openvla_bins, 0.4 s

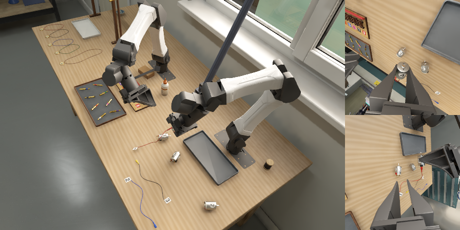R -81 -46 1027, 47 85 24, 46 0 -89, 22. L 28 45 991, -53 44 72, 51 85 -15, 27. Camera 890, 6 -65 -75

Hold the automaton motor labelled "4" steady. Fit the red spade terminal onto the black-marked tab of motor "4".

113 105 146 134 80 140 76 149 173 94 89 152 139 57
